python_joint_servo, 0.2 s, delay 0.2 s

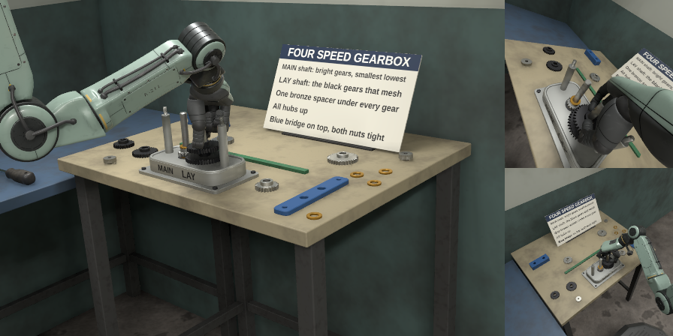R joints 20 2 110 33 -93 -45, 516 -27 68, -7 9 -99, 82 57 0, 10, tips 23 36 129, 24 75 130, 8 54 75, -14 52 68. Torso joints 690. Base. Camera -426 -1104 494, 67 67 -32, 69 -72 -6
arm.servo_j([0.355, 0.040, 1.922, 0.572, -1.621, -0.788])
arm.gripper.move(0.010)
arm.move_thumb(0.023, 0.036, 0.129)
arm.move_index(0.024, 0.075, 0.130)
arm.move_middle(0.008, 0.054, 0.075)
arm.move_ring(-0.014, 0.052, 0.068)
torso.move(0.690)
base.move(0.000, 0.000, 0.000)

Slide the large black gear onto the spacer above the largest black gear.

arm.servo_j([0.355, 0.047, 1.943, 0.572, -1.644, -0.773])
arm.gripper.move(0.011)
arm.move_thumb(0.023, 0.035, 0.129)
arm.move_index(0.024, 0.076, 0.131)
arm.move_middle(0.008, 0.053, 0.076)
